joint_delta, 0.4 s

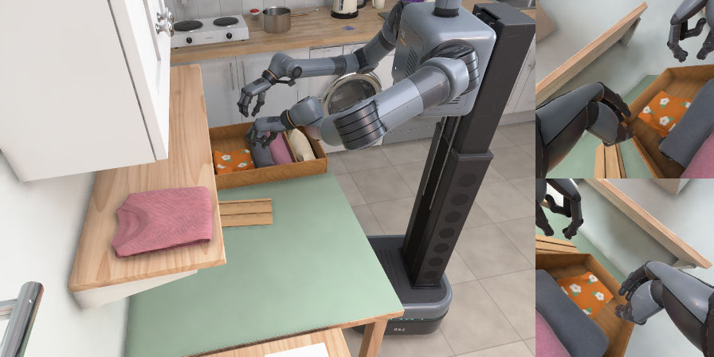R joints 11 41 -20 109 44 -44 0, 617 -195 977, 29 19 -94, 80 49 34, 18, tips 17 30 124, 25 64 124, 6 64 124, -13 40 67. L joints 72 49 -102 113 2 -63 112, 575 12 978, 33 -8 -94, -93 13 -34, 17, tips 17 -30 123, 25 -64 125, 6 -64 125, -13 -40 67. Torso joints 748. Base. Camera 509 1063 1699, 3 -77 -64, -100 -1 -5

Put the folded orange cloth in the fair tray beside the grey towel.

R479533532541532482500499t500500500i500500501m500500500r500500500 L510542504564508479490501t500501501i500500500m500500500r500500500
